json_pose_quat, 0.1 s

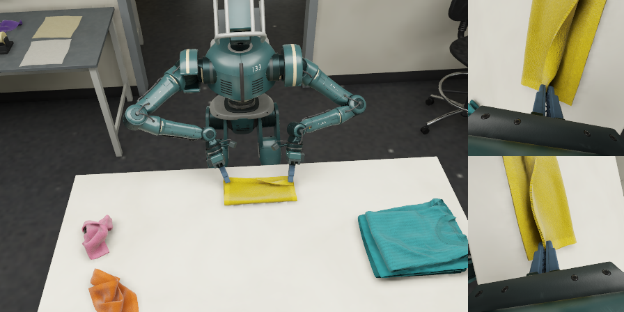R 383 -81 838, 54 34 -77, 82 0 57, 3. L 393 184 835, 57 -14 -81, -82 -1 -57, 4. Base. Camera 1670 -32 2281, -70 -1 -71, 3 100 -4
{"right": {"position": [0.383, -0.081, 0.838], "rotation": [0.092, 0.628, 0.701, 0.324], "gripper": 0.003}, "left": {"position": [0.393, 0.184, 0.835], "rotation": [0.163, -0.661, 0.685, -0.261], "gripper": 0.004}, "base": [0.000, 0.000, 0.000]}

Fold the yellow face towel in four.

{"right": {"position": [0.378, -0.081, 0.832], "rotation": [0.093, 0.628, 0.701, 0.325], "gripper": 0.000}, "left": {"position": [0.389, 0.184, 0.831], "rotation": [0.166, -0.660, 0.686, -0.258], "gripper": 0.003}}
